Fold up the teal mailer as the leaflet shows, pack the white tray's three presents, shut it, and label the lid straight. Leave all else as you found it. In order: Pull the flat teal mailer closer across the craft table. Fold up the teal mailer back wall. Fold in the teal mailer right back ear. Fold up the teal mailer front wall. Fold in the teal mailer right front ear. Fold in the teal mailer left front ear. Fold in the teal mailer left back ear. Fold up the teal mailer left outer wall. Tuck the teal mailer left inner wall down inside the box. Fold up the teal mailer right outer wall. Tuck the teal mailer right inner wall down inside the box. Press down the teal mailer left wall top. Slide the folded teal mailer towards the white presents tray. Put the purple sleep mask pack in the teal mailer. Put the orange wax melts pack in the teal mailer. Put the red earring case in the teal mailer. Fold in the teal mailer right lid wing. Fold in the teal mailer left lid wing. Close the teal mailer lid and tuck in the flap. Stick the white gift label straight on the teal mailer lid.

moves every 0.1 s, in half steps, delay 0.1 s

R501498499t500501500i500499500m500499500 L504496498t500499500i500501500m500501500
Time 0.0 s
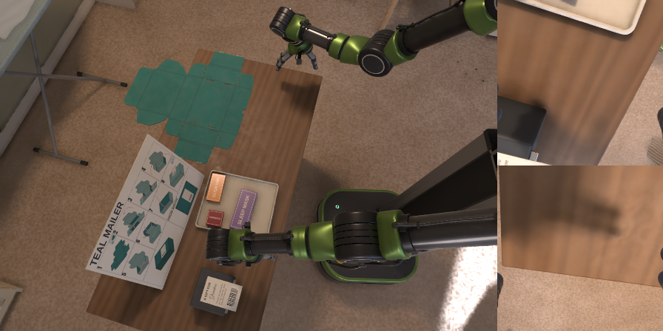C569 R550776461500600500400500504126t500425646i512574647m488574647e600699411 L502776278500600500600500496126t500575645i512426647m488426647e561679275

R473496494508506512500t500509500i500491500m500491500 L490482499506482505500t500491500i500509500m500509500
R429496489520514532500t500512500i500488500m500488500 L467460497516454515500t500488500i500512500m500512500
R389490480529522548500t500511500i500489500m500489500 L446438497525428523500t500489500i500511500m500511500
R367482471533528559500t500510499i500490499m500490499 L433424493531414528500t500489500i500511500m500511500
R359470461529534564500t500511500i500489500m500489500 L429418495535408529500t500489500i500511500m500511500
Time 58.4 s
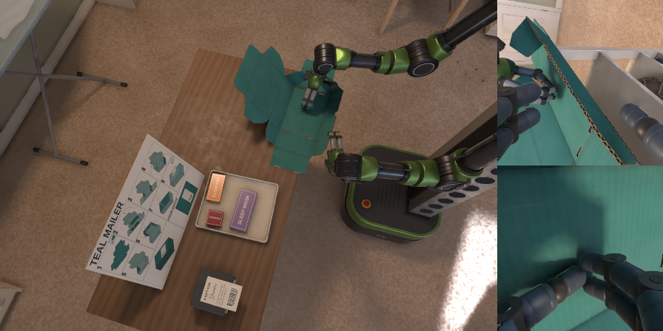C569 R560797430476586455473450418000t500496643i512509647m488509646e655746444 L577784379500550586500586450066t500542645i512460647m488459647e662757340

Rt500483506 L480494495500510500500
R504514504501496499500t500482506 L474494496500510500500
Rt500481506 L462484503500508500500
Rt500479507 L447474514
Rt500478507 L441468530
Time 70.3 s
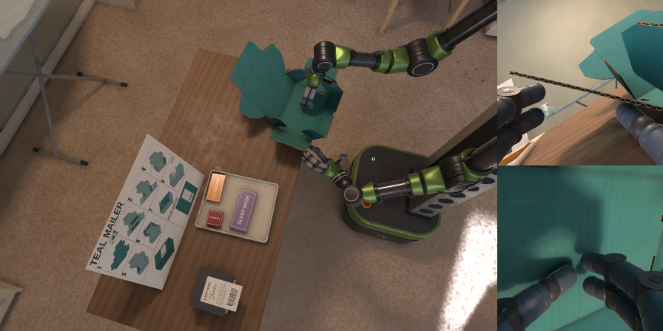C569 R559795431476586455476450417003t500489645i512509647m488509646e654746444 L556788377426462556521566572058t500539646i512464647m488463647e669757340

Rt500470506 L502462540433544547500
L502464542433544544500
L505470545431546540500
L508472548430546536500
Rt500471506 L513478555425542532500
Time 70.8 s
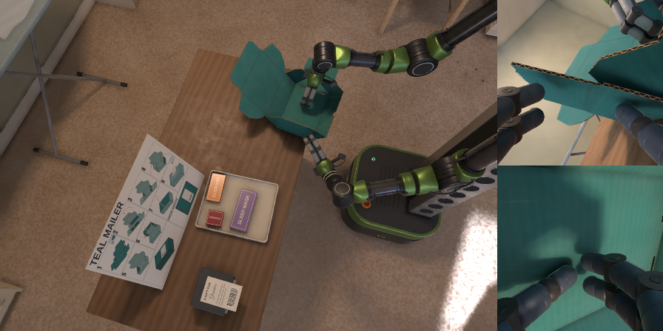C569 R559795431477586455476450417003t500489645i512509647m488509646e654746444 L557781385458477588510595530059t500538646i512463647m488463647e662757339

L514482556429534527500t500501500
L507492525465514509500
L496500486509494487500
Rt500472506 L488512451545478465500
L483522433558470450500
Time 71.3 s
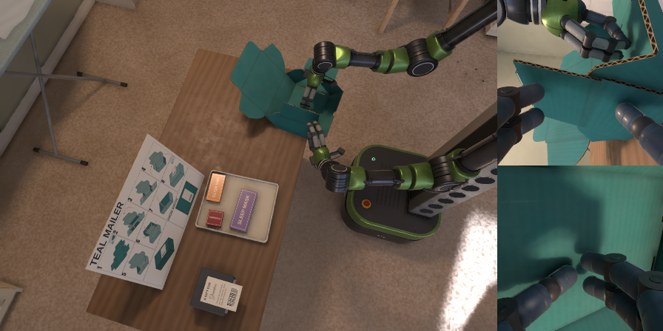C569 R559795431476586455476450417003t500489645i512509647m488509646e654746444 L558779390471498596504600504059t500539646i512463647m488463647e660756339

L480532427555470439500t500501499
L480538430546474434500
Rt500472506 L485530451531482448500
L493520472
Rt500473506 Lt500499501
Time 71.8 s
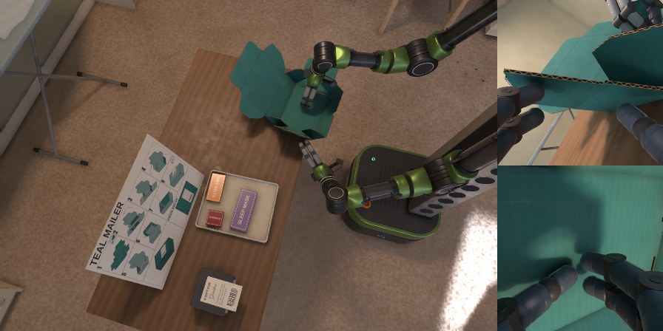C569 R559795431476586455476450417003t500489645i512509647m488509646e654746444 L554785377451484586536585537060t500539645i512463647m488463647e657756338

hold
hold
L500498503500500500500
R511522499t500468505i500505500m500505500 L496494496497500503500t500496500i500504500m500504500
R511514499t500465504i500507500m500507500 L483474465485496513500t500495500i500505500m500505500
R511504499t500464504 L467446435470494527500t500495500i500505500m500505500
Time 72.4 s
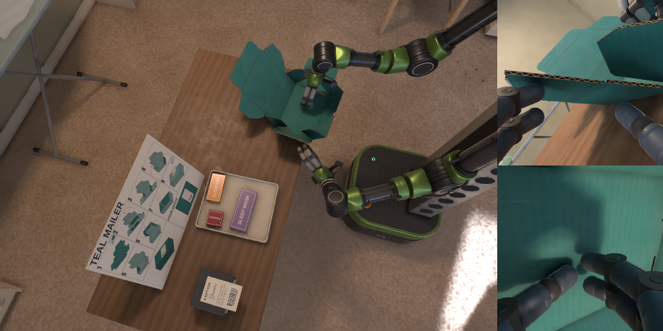C569 R559795431476586455476450417005t500489645i512511647m488511646e654746444 L554785376450484585539584539056t500537646i512464647m488464647e657756337

R511492502t500464503 L462404438457498542500t500495500i500505500m500505500
R510478501494504497500t500467503 L466372461447504552500t500494500i500505500m500505500
R502456491466528504500 L471350493445508558500t500494500i500505500m500505500
R493430480431554510500t500479502 L474340511446510559500t500494500i500505500m500505500
R488400481403576512500t500490501 L471336523449510559500t500494500i500505500m500505500
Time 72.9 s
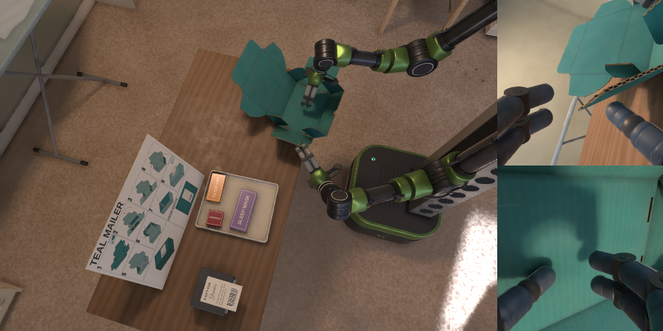C569 R559790430473582450471444423037t500461649i512516647m488516646e656747446 L547766368454495589511599511040t500529646i512471647m488471647e654756337

R485370489387584508500t500511500 L470338530452512556500t500494500i500505500m500505500
R482356511382584496500t500524498 L478348551457514553500t500494500i500505500m500505500
R477360531382578484500t500524497 L485366576461518549500t500494500i500505500m500505500
R476412559383572462500t500516497 L497394608467524540500t500494500i500505500m500505500
R476472583385566442500t500508498 L506420633469528534500t500494500i500505500m500505500
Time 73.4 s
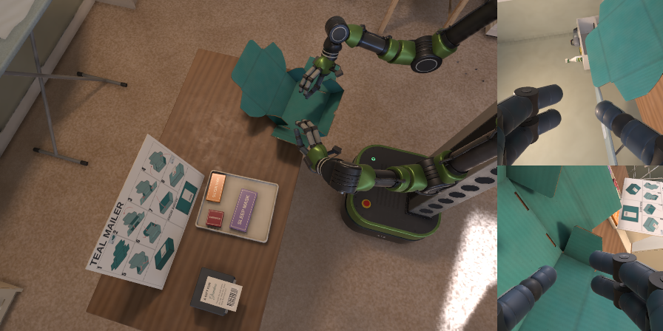C569 R555766429437537431449414501021t500478647i512516647m488516646e664750453 L542737377462508592475595482024t500520646i512479647m488478647e644754338

R477526600385560425500 L514442648471530525500t500494500i500505500m500505500
R477552609387554416500 L519454658473530524500t500494500i500505500m500505500
R476560613387550413500 L520458659474530520500i500505500m500505500
R476558610393544416500 L518460659474528520500i500505500m500505500
R481540583422532437500 L515460659475528518500i500505500m500505500
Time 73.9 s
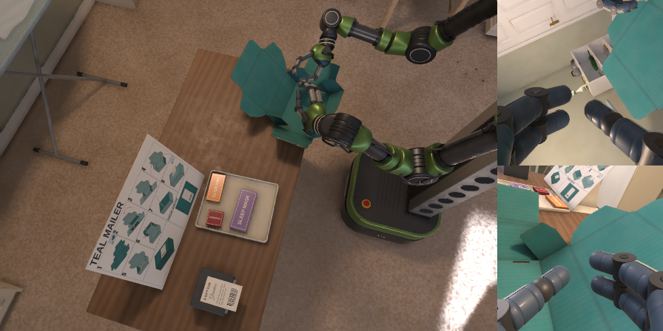C569 R549771448425521438434476571016t500483646i512516647m488516646e658746463 L545726405478520595454584472009t500511646i512486647m488486647e633750347

R490522547453518463500 L512464657475526515500t500498499i500501500m500501500
R497508519 L513492649472524510500t500494497i500503498m500503498
L515526632470520503500t500499500i500502500m500502500
L513574593464512495500t500501500
L509614549461504489500t500503501
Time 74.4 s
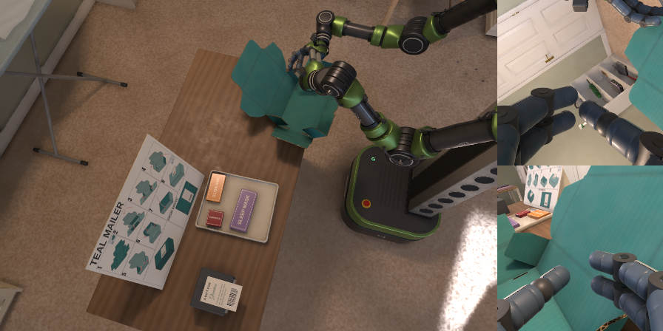C569 R547775457423521440441512580016t500483646i512516647m488516646e655744467 L548725434492536593443575466001t500508645i512490646m488490646e624744361

L506640508458498484500
L506652484457496482500
L508654470455494481500
L510654463454494482500
L513652455451496483500
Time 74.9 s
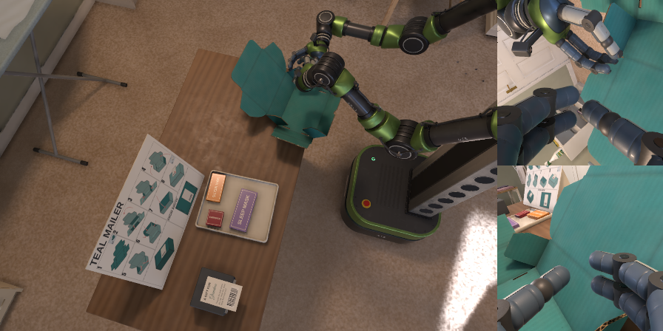C569 R547775457423521440441512580016t500483646i512516647m488516646e656744467 L549752436496561579451568445003t500510645i512491647m488490647e627745363

L516652453450498481500
L520648445448498480500
L520642442447500478500
L521624444451500483500
L520600451457502485500
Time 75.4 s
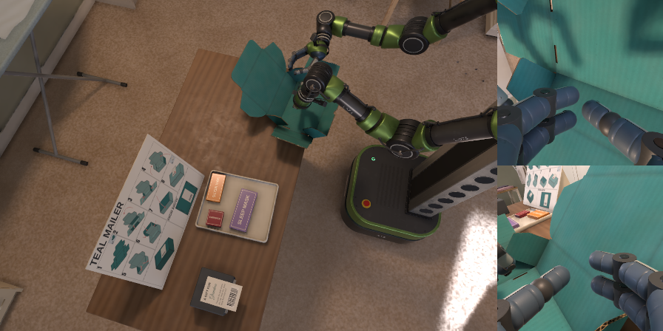C569 R547775457423521440441512580016t500483646i512516647m488516646e656744467 L552782426505584554460551424003t500510645i512491647m488490647e628744364

L515572465471502490500
L509550481
L502536491
L503530497
L501520499
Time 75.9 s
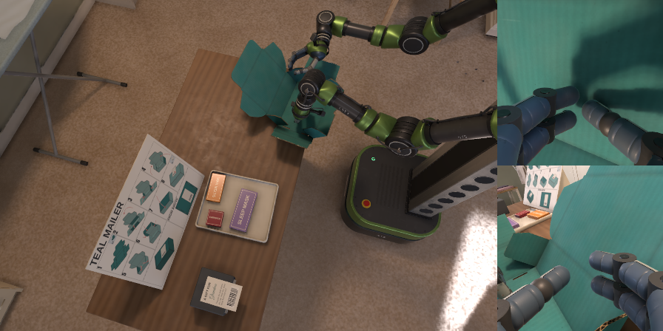C569 R547775457423521440441511580016t500483646i512516647m488516646e656744467 L554795420511591540461541417002t500510645i512491647m488490647e627744365

hold
L504512501t500504502
Lt500505503
Lt500507504
Lt500508504
R501502501 Lt500509505
R500516503 L504512501t500510505
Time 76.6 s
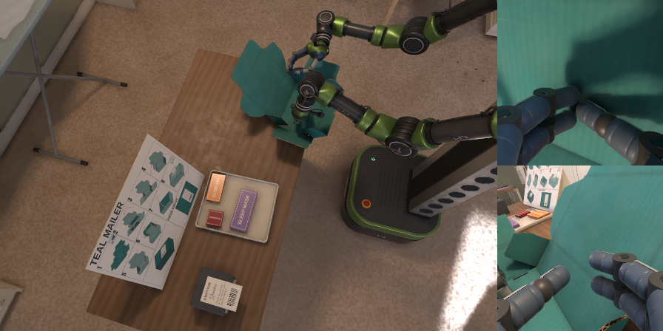C569 R547775457423521440441511580016t500483646i512516647m488516646e655744467 L553796419510591540461540417000t500506643i512491647m488490647e627744365

R502530504501502501500 L504514501t500511505
R513526501503498506500 Lt500512505
R527512494503496511500 Lt500513505
R538498488499492516500 Lt500514506
R543492485495492517500 Lt500515506
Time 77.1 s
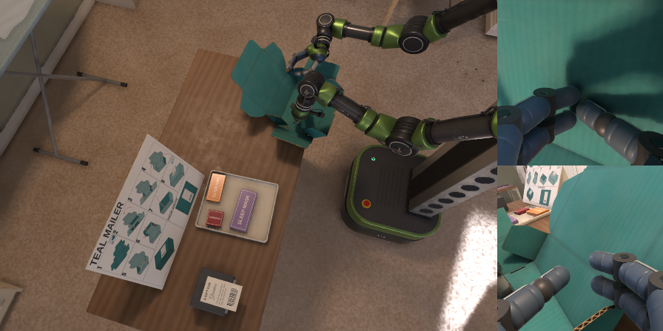C569 R549778457423519440440508580016t500483646i512516647m488516646e657744467 L553796419510591540461541417000t500506644i512491647m488490647e627744365

R545490484489492515500 Lt500516506
R546492485485492511500 Lt500517506
R547496484482492508500
R547500484480492504500 Lt500518506
R547506484480494498500m500499500 Lt500519506
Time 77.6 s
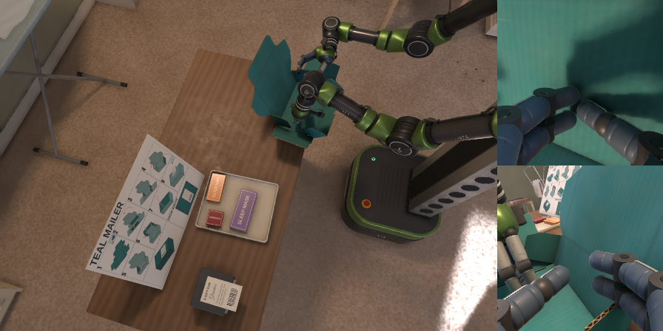C569 R558777454425507435435509576016t500483646i512516647m488517646e662747465 L553796420510591540461541417000t500506644i512491647m488490647e627744365

R543510485483496492500 Lt500520506
R531514487482498487500 Lt500521507
R514514494484500485500m500498500
Lt500521507
Lt500521506
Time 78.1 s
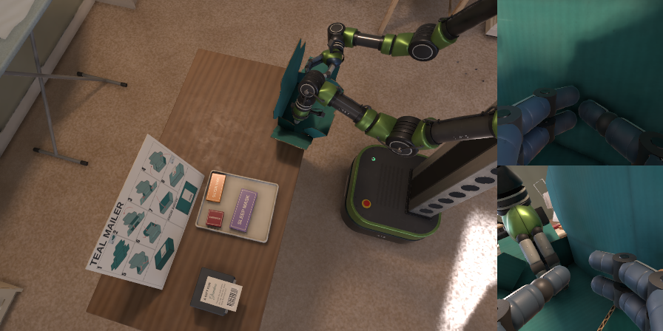C569 R564778451426504433435521573015t500483646i512516647m488515646e665749464 L554796420510591540461541417000t500508645i512491647m488490647e627744366

Lt500522506
Rm500503501 L503520500
R499504499499500499500 Lt500523506
Rm500504501
Rm500505501 L503518500
L503508500t500524506
Rm500505501 L504492498
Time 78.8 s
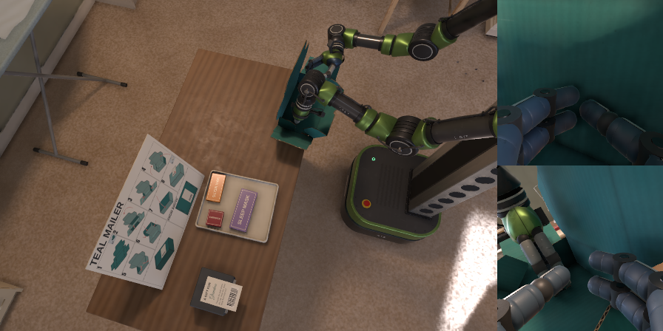C569 R565778451426503433435524572015t500483646i512516647m488514646e665749464 L554795420510591540461541417002t500509645i512491647m488490647e627743366

L510460495506500500500
Rm500506502 L517426491513502501500
Rm500507502 L526398486518502501500
Rm500508502 L530382482521504500500t500492498
R501504499m500509502 L536392460521504500500t500482496
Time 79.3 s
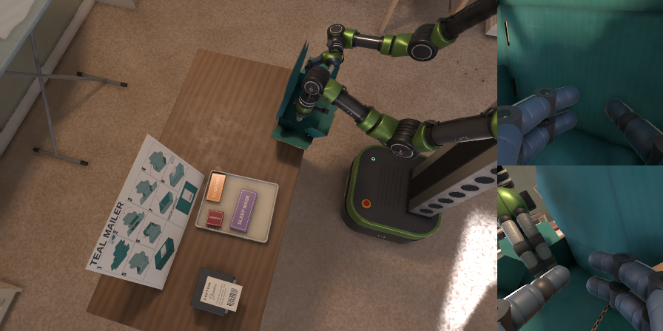C569 R564778451426503433435524572014t500483646i512516647m488513646e665749464 L557782419510588547461547421022t500529651i512491647m488490647e629746363

Rm500509502 L538412434521504500500t500482495
Rm500509502 L540440409521504498500t500489496
Rm500509502 L539464395521504498500t500495498
Rm500510502 L533492401520504499500
L526516421517502499500
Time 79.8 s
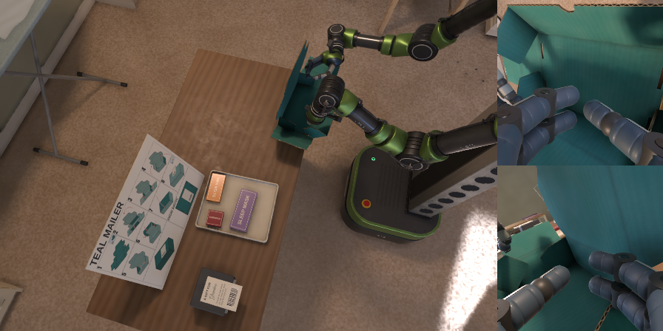C569 R564778451426503433435524572015t500483646i512516647m488515646e665749464 L563770403512581558459557429004t500511645i512491647m488490647e637751353

L516530450
Rm500509502 L509534476
L501530490
L494522500
L485514505
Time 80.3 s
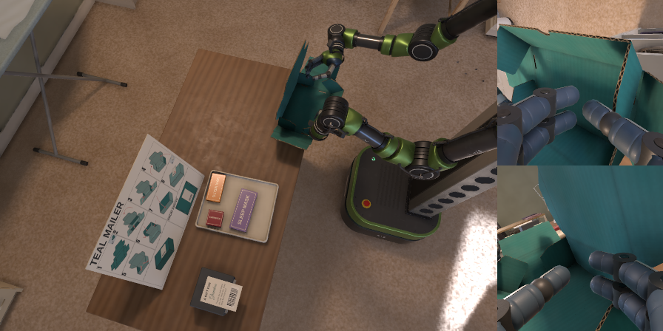C569 R564778451426503433435524572016t500483646i512516647m488516647e665749464 L565775397512578562459561432003t500511645i512491647m488490647e641753349

L474510511
Rm500509502 L465510514
L460514518
L458518519
L460520520
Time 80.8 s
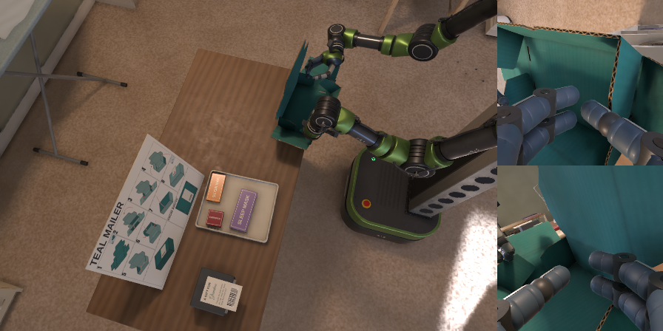C569 R564778451426503433435524572016t500483646i512516647m488516647e665749464 L559778400512578562459561432002t500510645i512491647m488490647e636751351

L466520520
L471520517
L477518514t500502501
L482516511
L489514506
